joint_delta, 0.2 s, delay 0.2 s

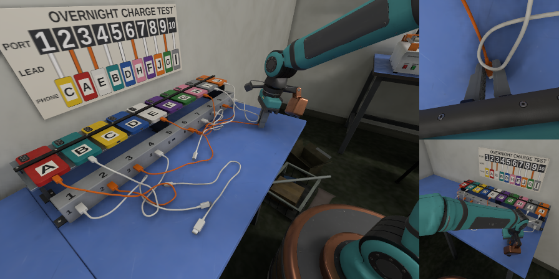R joints 57 -5 126 10 55 113, 358 -407 16, 15 1 -99, 7 -100 0, 12. Camera 526 227 403, 4 -80 -59, -100 -4 -2

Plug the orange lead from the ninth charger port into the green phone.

R462466530418438610488
